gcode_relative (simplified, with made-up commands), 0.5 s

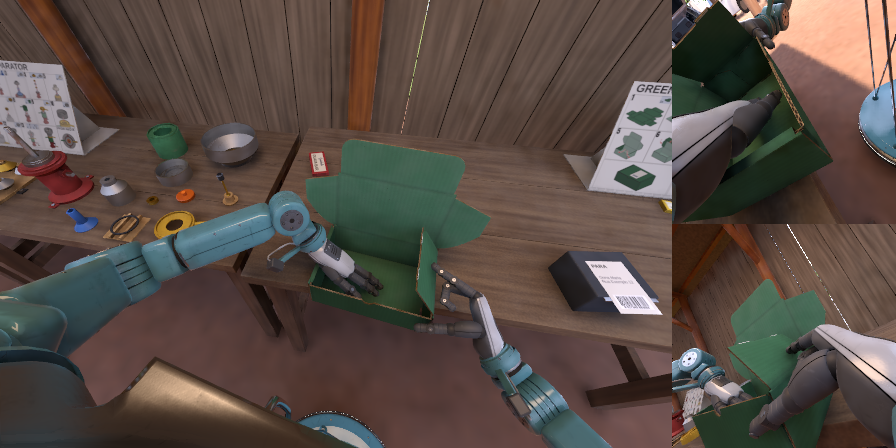R 408 -69 865, 8 99 -8, 90 -3 43, 72, tips 15 -12 123, 17 107 123, 6 44 74. L 409 127 781, -9 8 -99, -17 98 9, 30, tips 56 -104 74, 27 -143 97, 4 -153 102. Base. Head 20 50. Camera 148 25 1334, 61 22 -76, 34 -94 0

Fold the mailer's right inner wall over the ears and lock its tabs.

T1 G91 G1 X3.4 Y1.4 Z-13.9 A0.5 B7.3 C2.4 S72.5
T1 M100 (index) 0.0 -1.8 -0.2
T2 G91 G1 X0.0 Y0.0 Z0.0 A0.0 B0.0 C0.0 S14.7
